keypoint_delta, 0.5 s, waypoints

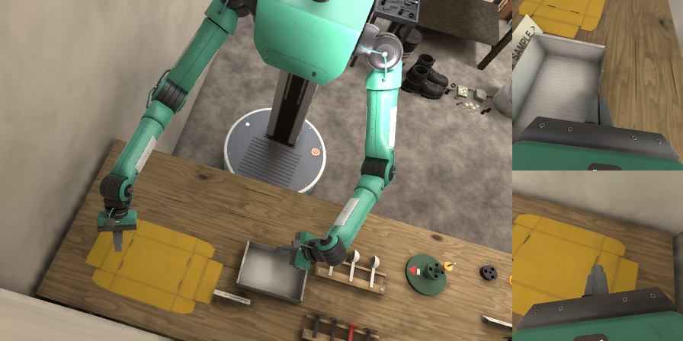R -323 1208 298, -4 76 -65, -97 -17 -14, 0. L 195 1242 305, -63 76 16, 25 0 97, 1. Base. Camera 2097, 8 90 43, 100 -9 0

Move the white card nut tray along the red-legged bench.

R500500500504501501495499500 L500501499507498530492499474 B500500500
